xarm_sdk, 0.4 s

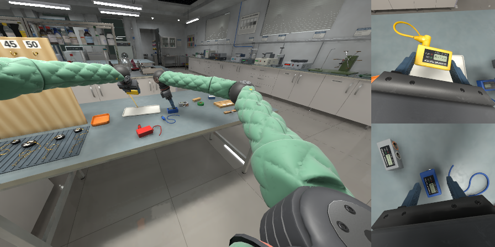R 910 -435 69, -9 -34 -94, -94 35 -3, 65. L 1067 -206 163, 68 -29 -67, -46 -88 -8, 80. Camera 141 -53 420, 72 -46 -52, -54 -84 0
right.set_servo_cartesian([910.2, -435.0, 68.7, -178.2, -20.3, -111.0])
right.set_gripper_position(504)
left.set_servo_cartesian([1067.4, -206.1, 163.1, -172.8, -47.2, -32.9])
left.set_gripper_position(616)

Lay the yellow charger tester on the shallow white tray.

right.set_servo_cartesian([922.8, -435.3, 62.2, -180.4, -22.1, -105.2])
left.set_servo_cartesian([1094.0, -181.1, 104.4, -180.0, -46.5, -18.5])
left.set_gripper_position(538)
